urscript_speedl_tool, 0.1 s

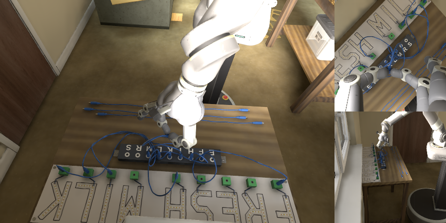R 11 482 260, -25 96 -13, -61 -5 79, 3, tips 0 -15 159, 30 95 176, 0 10 161, -30 101 175. Base. Camera 645, 1 82 58, 100 -2 0

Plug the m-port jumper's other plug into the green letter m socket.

speedl(in_tool([0.120, 0.037, 0.094, 0.26, 0.60, -0.40]), a=5)
rq_move(255)
set_thumb([0.000, 0.000, 0.000])
set_index([0.000, 0.000, 0.000])
set_middle([0.000, 0.000, 0.000])
set_ring([0.000, 0.000, 0.000])
set_base([0.000, 0.000, 0.00])
